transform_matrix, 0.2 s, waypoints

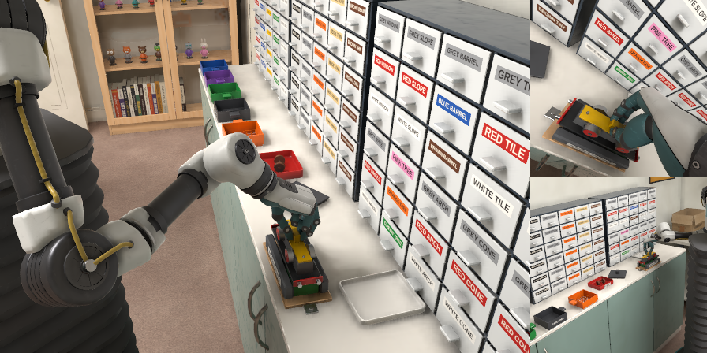R 365 -409 96, 6 -4 -100, 78 -62 7, 6, tips 14 34 124, 23 55 125, 6 56 125, -10 43 56, -22 42 51. Base. Camera -227 -864 646, 65 58 -49, 66 -75 -2
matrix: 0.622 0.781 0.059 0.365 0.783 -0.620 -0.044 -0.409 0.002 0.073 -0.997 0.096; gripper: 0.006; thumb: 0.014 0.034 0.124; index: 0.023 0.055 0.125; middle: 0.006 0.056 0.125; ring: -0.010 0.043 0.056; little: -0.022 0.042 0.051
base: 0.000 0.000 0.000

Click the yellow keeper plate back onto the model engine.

matrix: 0.624 0.780 0.054 0.364 0.782 -0.622 -0.043 -0.410 0.000 0.069 -0.998 0.098; gripper: 0.000; thumb: 0.022 0.082 0.094; index: 0.018 0.030 0.112; middle: 0.004 0.031 0.110; ring: -0.011 0.043 0.055; little: -0.021 0.041 0.051
